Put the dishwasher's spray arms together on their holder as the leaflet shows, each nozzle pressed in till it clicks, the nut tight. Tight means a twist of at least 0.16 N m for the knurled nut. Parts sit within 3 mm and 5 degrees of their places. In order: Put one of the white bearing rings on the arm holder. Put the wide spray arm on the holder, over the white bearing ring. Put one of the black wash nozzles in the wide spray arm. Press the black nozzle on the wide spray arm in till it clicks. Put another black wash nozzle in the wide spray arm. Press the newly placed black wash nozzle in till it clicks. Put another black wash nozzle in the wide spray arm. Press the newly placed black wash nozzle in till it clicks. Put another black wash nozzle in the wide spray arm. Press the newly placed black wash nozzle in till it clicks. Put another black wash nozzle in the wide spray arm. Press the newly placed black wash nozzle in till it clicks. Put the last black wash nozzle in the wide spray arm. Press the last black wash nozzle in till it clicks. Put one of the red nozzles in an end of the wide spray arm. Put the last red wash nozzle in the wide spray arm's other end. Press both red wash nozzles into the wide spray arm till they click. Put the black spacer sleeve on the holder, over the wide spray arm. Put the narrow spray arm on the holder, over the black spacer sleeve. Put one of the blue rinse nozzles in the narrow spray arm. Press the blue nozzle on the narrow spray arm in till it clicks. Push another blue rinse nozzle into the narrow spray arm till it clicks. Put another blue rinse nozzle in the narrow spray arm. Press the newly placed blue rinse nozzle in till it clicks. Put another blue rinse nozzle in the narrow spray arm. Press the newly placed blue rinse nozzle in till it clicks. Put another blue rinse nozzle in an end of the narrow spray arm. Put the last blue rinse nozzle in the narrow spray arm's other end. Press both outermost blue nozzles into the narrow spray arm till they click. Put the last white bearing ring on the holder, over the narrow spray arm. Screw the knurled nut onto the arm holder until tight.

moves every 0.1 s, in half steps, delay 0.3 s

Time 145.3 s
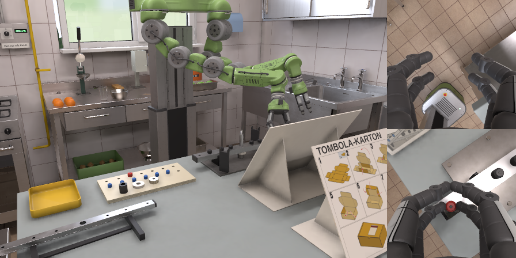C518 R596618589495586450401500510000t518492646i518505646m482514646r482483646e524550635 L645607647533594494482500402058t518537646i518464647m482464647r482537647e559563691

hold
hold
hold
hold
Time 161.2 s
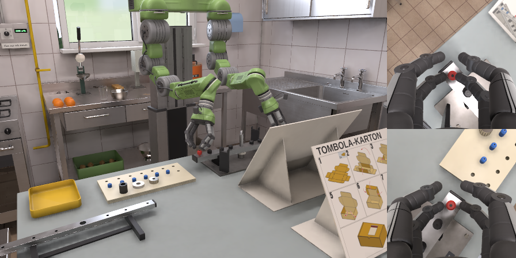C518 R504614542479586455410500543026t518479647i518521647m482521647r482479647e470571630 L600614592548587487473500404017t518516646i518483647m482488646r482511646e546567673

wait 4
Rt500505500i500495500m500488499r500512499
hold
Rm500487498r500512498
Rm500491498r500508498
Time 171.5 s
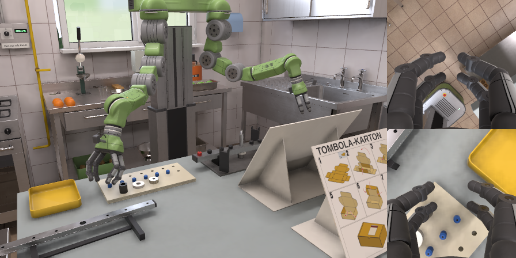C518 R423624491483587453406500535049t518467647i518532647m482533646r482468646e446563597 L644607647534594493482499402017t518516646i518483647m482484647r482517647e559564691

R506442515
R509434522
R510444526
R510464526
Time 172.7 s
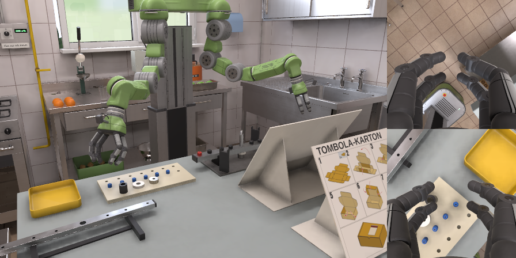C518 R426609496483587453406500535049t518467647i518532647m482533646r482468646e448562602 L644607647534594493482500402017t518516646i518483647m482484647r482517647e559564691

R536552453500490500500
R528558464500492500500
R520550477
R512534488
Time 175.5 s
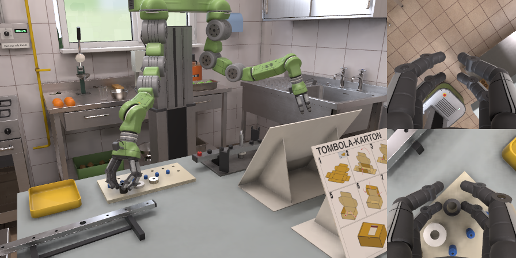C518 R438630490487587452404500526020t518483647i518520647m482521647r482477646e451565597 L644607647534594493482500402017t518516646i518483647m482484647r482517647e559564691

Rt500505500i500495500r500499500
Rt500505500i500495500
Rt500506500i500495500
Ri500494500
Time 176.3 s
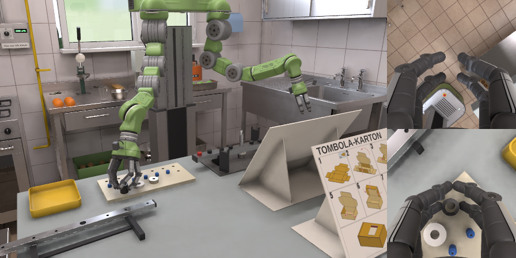C518 R438630490487587452404501526000t518495647i518508648m482519647r482477647e451565597 L644607647534594493482499402017t518516646i518483647m482484647r482517647e559564691

R500476502t500505498i500495497m500494498
R503458507r500505499
R518440515500498500500
R536430528500494500500
R558432542500492500500i500495498
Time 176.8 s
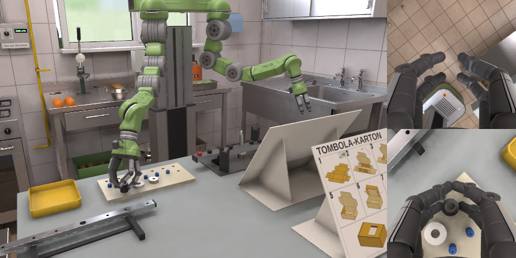C518 R438627490487586451404501526000t518496647i518508647m482518646r482478647e451565598 L644607646534594493482500402017t518516646i518483647m482484647r482517647e559564691

R574440555500490500500t500503499
R583450561500490500500
R587458563502490500500t500503499
R589466564502490500500t500503498e525496547
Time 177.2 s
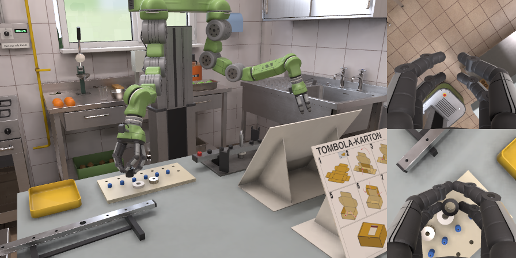C518 R447613497489586450402501522000t518496647i518509647m482518646r482478647e455566607 L644607647534594493482500402017t518516646i518483647m482484647r482517647e559564691

R589470564502490500500
R588474566502490500500
R590474566502490500500i500496498
R590478566502490498500
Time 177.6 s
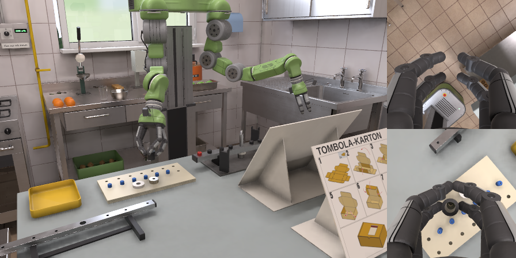C518 R466605510493586450401500515000t518496647i518509647m482518646r482478647e460566618 L645607647534594493482500402017t518516646i518483647m482484647r482517647e559564691

R590480566502490498500
R590482566502492500500t500502499
R592484566500492500500
R592486566500492500500
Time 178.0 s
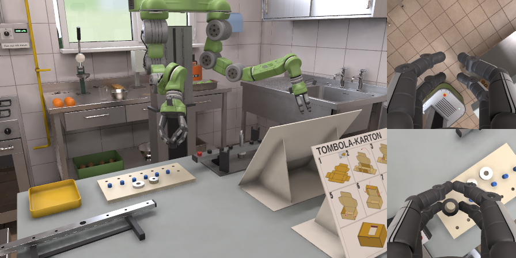C518 R482600522496586450400500509000t518496646i518509647m482518646r482478647e463566625 L645607647534594493482500402017t518516646i518483647m482484647r482517647e559564691

R590488566502492500500
R590488566502492498500
R590492566502492498500
R590494566500492500500
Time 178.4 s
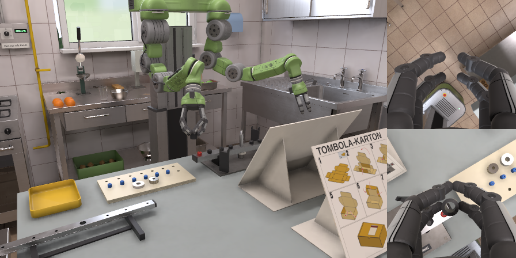C518 R502597535498586449400500503000t518496646i518509646m482518646r482478647e466566631 L645607647534594493482500402017t518516646i518483647m482484647r482517647e559564691

R590494566500492500500
R590496566500492498500
R590498566502494498500
R587500563502496500500
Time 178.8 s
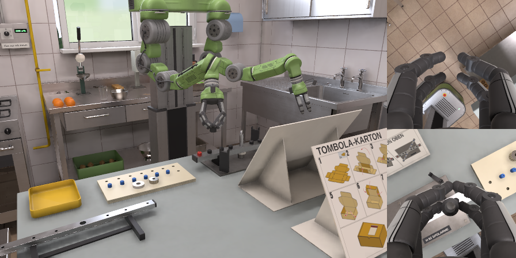C518 R522595549501586449400499497000t518496646i518509646m482518646r482478647e470565634 L645607647534594493482500402017t518516646i518483647m482484647r482517647e559564691

R579502560
R561504547500498498500
R541504533
R519502517
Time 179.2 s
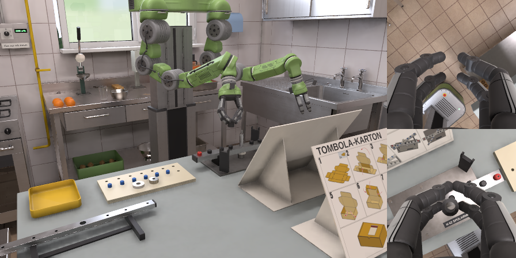C518 R541595563503586450400499493000t518496646i518509646m482518646r482478647e478564635 L645607647534594493482499402017t518516646i518483647m482484647r482517647e559564691

hold
hold
hold
hold
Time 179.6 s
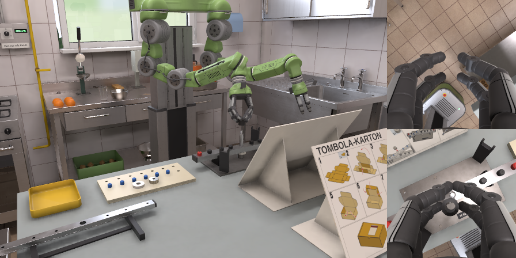C518 R552596570503586450400499493000t518496646i518509646m482518646r482478647e483563635 L645607647533594493482499402017t518516646i518483647m482484647r482517647e559564691

hold
hold
R496498499
hold
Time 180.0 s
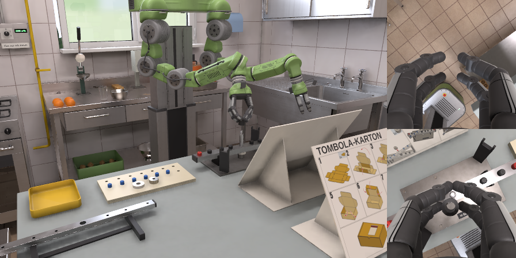C518 R551596570504586450400500493000t518496646i518509646m482518646r482478647e483563635 L645607647533594493482499402017t518516646i518483647m482484647r482517647e559564691

hold
R496500501
Ri500497498
R495502491
R494510475
R495518471
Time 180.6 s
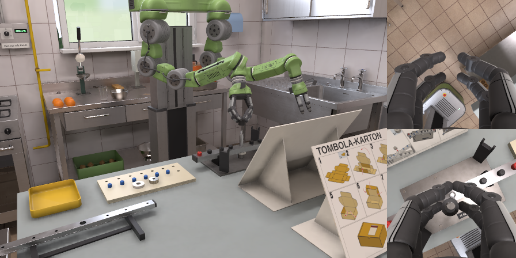C518 R551596570504587450400500493000t518496646i518509646m482518646r482478647e483563635 L645607647533594493482499402017t518516646i518483647m482484647r482517647e559564691

R495524479
R495526491
R494528497
R496532501i500496499
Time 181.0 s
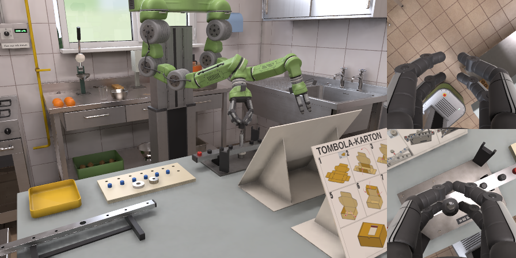C518 R551599565503587450400500493000t518496646i518509646m482518646r482478647e483564633 L645607647533594493482499402017t518516646i518483647m482484647r482517647e559564691

R498536502
R498544502
R496552499
R496550499
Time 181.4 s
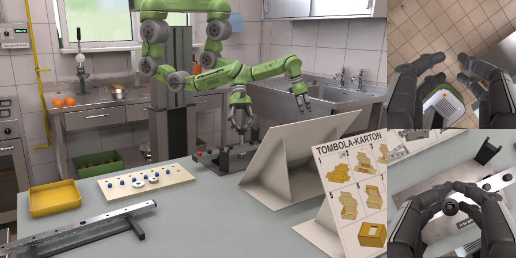C518 R550605565503587450400500493000t518496646i518509646m482517646r482478647e483566634 L645607647533594493482499402017t518516646i518483647m482484647r482517647e559564691

R496538501
R496524501m500495499
hold
hold
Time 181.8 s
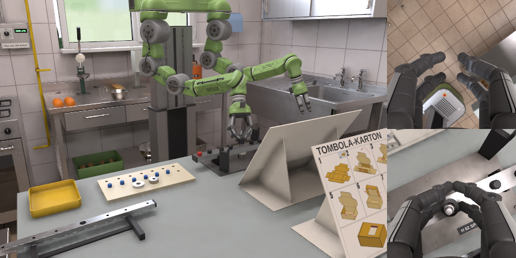C518 R550616565503587450400500493000t518496646i518509646m482517646r482478647e482570634 L645607647533594493482499402017t518516646i518483647m482484647r482517647e559564691

hold
Rt500499499i500499499m500497499r500504499 L485494504
Rt500487501i500509501m500504500r500499500 L474492508
Rt500475501i500521501m500512500r500493500 L470496509
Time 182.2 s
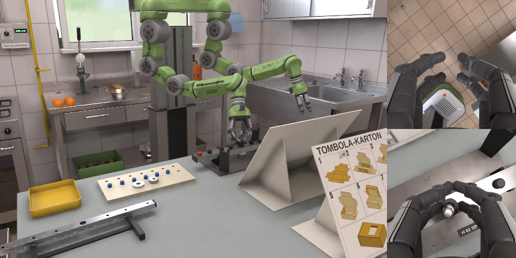C518 R550618565504587450400500493000t518496646i518509646m482517646r482478647e481571635 L645607647533594493482499402017t518516646i518483647m482484647r482517647e559564691

R498496502t500475500i500523501m500514500r500491500 L472502508
R498480512r500492500 L483502505
R496460524i500507499r500496500
R496436538
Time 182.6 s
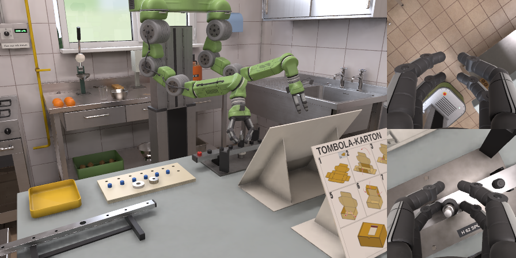C518 R550618565504586450400500493036t518473647i518525647m482526647r482473647e481571635 L640607648534594493482499402017t518516646i518483647m482484647r482517647e555565693

R491424541502504500500
R468432519508520501500t500501501
R443452490514538500500i500499500e505464485
R421474462516548499500t500501500
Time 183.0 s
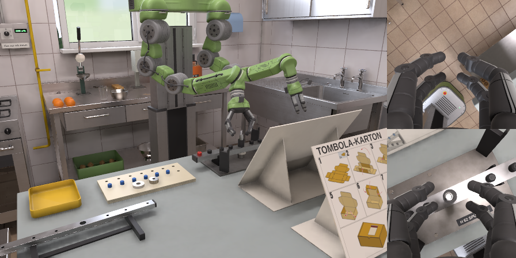C518 R550606571504587450400500493049t518467646i518532647m482532647r482469647e480568637 L639607648533594493482499402017t518516646i518483647m482484647r482517647e555565694

R408490446518554499500
R402500443519554497500
R400502443517552495500
R400504445515548494500
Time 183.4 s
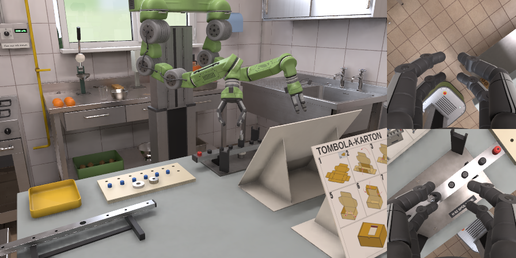C518 R537600567492591459402501520047t518468647i518532646m482532647r482469647e479563635 L639607649533594493482499402017t518516646i518483647m482484647r482517647e555565694

R400504445513546494500
R400506445512544492500
R402506445510544491500
R402508445510542491500
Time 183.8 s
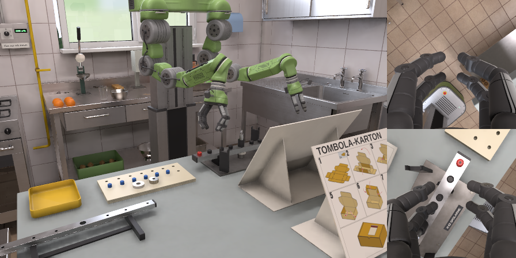C518 R514601554484596477418500557047t518468646i518531646m482532647r482469647e475560625 L639607648533594493482499402017t518516646i518483647m482484647r482517647e555565694

R402510445510540491500
R402510445508538489500
R401512447506538491500
R401512447504538490500
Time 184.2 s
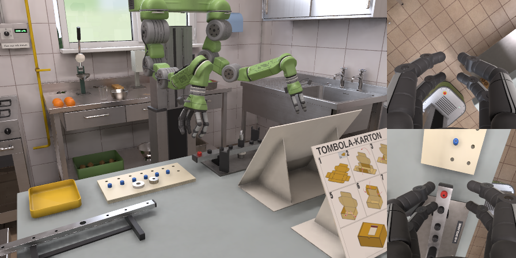C518 R493603542486598490440500580047t518468646i518531646m482532647r482469647e470560617 L639607648533594493482499402017t518516646i518483647m482484647r482517647e555565694

R401514449504536490500
R401514449502532490500
R401518449502532490500
R403520447500530490500
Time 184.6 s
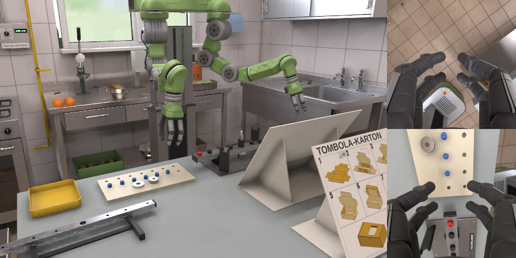C518 R475605532491600497461499592047t518468646i518531646m482532647r482469647e465559609 L639607648533594493482499402017t518516646i518483647m482484647r482517647e555565694

R405520448499526492500
R409522450499518496500
R416524455498510498500
R437520467
